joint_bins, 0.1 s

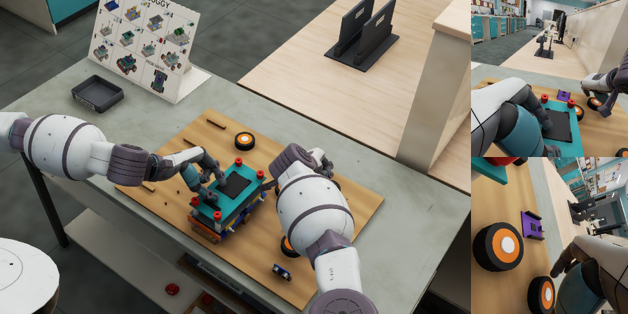R joints 140 33 -105 84 52 -58 24, 1003 -170 809, 30 -48 -82, 86 51 2, 49, tips 21 11 154, 21 105 155, 8 54 93. L joints 132 50 -88 125 46 -63 119, 763 24 887, 23 -62 -75, -95 -32 -3, 15, tips 21 -33 153, 23 -83 155, 9 -54 93. Torso joints 198. Base. Camera 111 -545 1905, 54 42 -72, 61 -79 0

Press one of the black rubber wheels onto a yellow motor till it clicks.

128 128 128 128 128 128 128 104 128 128 128 128 128 128 128 128 128 128 128 128 128 128 128 128 45 128 128 128 128 128 128 128 128 128 128 128 128 128
